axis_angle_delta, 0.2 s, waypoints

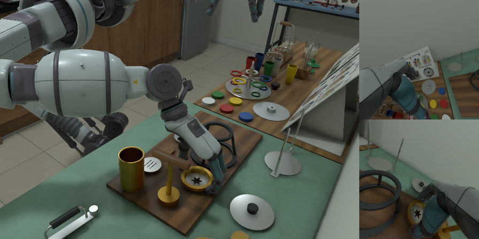R 684 -544 38, 0 1 -100, 89 -46 0, 74, tips 21 9 153, 34 103 154, 9 104 154. L 683 -120 344, 0 0 -100, -100 0 0, 119, tips 22 14 152, 30 -130 154, 6 -130 154. Camera 740 -1087 556, -17 82 -55, 97 24 6

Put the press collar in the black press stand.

right position: 0.1 0.4 3.5; rotation: 0.01 -0.99 0.10 0.1; gripper: 5.9; thumb: 0.1 1.8 -0.1; index: -0.1 -0.9 -0.1; middle: 0.0 -0.9 -0.1
left position: 0.0 0.0 0.0
